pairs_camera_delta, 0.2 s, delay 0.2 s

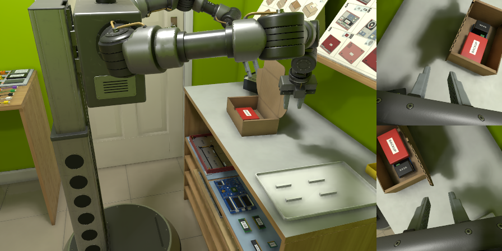R 367 -73 1084, 9 64 77, 99 -2 -10, 36. L 306 -239 1432, 28 96 -4, -92 25 -31, 35. Base. Camera 633, 1 -87 -49

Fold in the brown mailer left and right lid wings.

R: position x=-3 y=-18 z=+31 grip=-11 | L: position x=+8 y=+16 z=-28 rotation rx=+0.4 ry=+0.0 rz=-0.1 grip=-11 | base forward=+0 left=+0 turn_left=+0.0
